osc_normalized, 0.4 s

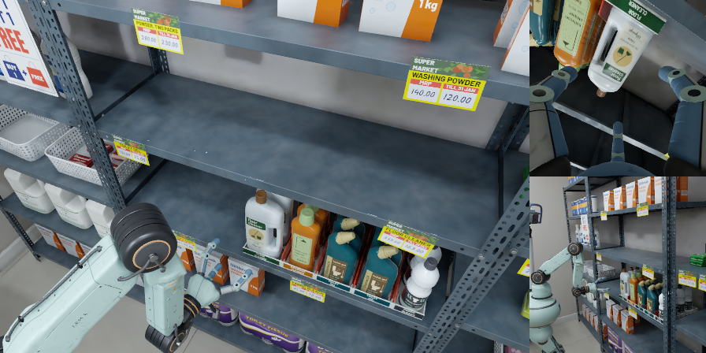R 467 -202 144, 99 -15 -2, 15 99 3, 125, tips 0 -70 147, 61 35 146, -61 36 146. Base. Camera -57 -557 1071, 66 30 -69, 41 -91 0

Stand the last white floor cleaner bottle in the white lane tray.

done
